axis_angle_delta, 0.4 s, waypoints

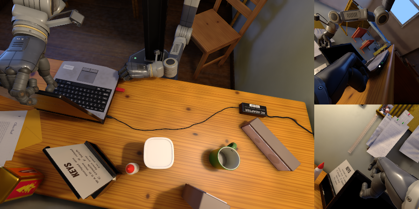R 748 -149 310, 61 11 -78, 77 14 62, 27, tips 16 18 106, 16 76 108, 6 44 74, -10 40 66, -22 40 59. L 480 -80 34, 21 -73 -65, -18 63 -76, 0, tips 21 -44 80, 17 -48 125, 6 -43 74, -10 -40 66, -22 -39 60. Base. Camera 854 127 631, -39 -2 -92, -14 99 3

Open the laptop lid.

right position: 5.0 -0.6 -0.8; rotation: -0.09 0.18 -0.98 5.6; gripper: 2.6; thumb: -0.1 0.1 -0.1; index: 0.0 0.0 0.0; middle: 0.0 0.0 0.0; ring: 0.0 0.0 0.0; little: 0.0 0.0 0.0
left position: 0.1 0.0 -0.9; rotation: 0.88 0.46 0.09 1.3; thumb: 0.1 0.0 0.0; index: 0.3 1.5 -0.6; middle: 0.0 0.0 0.0; ring: 0.0 0.0 0.0; little: 0.0 0.0 0.0
base: 0.0 0.0 0.0
